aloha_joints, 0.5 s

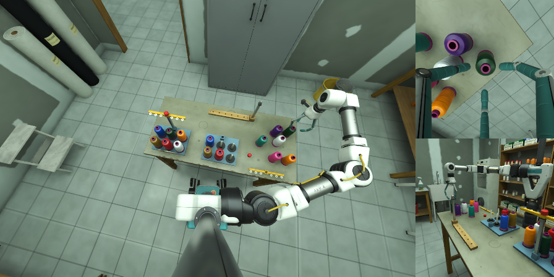R joints 102 75 -98 67 -88 92 -104, 524 -586 156, -1 0 -100, 10 -99 0, 65, tips 0 -39 200, 34 19 199, -34 19 199. Torso joints 334. Base. Camera 75 -10 1033, 36 2 -93, 3 -100 -1
[1.787, 1.303, -1.714, 1.168, -1.542, 1.608, -1.813, 0.37, 0.000, -0.039, 0.200, 0.034, 0.019, 0.199, -0.034, 0.019, 0.199, 0.334, 0.000, 0.000, 0.000]

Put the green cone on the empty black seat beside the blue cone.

[1.834, 1.299, -1.810, 1.165, -1.516, 1.561, -1.817, 0.37, 0.000, -0.039, 0.200, 0.033, 0.020, 0.199, -0.034, 0.019, 0.199, 0.335, 0.000, 0.000, 0.000]
